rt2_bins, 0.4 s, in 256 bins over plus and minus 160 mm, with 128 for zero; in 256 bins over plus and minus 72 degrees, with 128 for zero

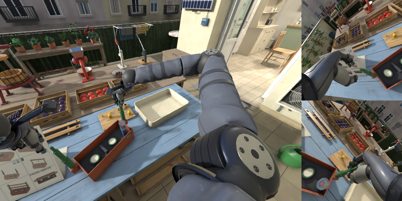R 572 -287 244, 0 2 -100, 100 8 0, 10, tips 15 34 124, 24 58 125, 6 59 125, -10 43 56, -22 42 51. L 512 57 317, -1 0 -100, -100 -9 1, 34, tips 15 -22 124, 24 -71 125, 6 -71 125, -10 -40 66, -21 -39 59. Base. Head -46 40. Camera 109 -62 681, 53 -55 -65, -72 -69 0

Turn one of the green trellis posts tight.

0 128 128 128 128 128 128 255 128 128 128 128 128 128 128 128 128 128 128 128 128 128 128 131 119 113 128 128 128 164 128 128 128 128 128 128 128 128 128 128 128 128 128 128 128 128 128 128 128 128
